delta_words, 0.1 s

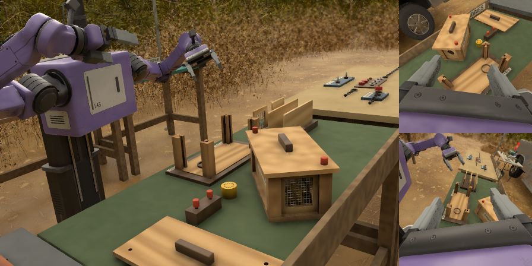R -213 68 964, 56 25 79, 80 -42 -44, 94. L 9 202 1372, 28 47 -84, -93 36 -11, 94. Base. Camera 528, -3 31 95, 100 8 0

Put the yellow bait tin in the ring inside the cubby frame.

R right 39 up 34 away 18 tipaway 10 cw 4 tipright 3 L right 0 B500500500
